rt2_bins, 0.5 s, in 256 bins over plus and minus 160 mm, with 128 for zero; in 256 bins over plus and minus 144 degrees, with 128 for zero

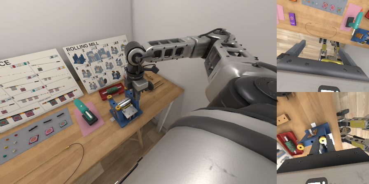R 335 -233 130, 0 0 -100, -99 13 0, 22. L 342 207 351, 0 0 -100, 0 -100 0, 110. Base. Head -40 46. Camera 102 -52 467, 53 -45 -72, -64 -77 0

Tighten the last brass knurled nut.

0 128 128 129 128 128 143 172 128 128 128 128 128 128 0 128 128 128 128 128
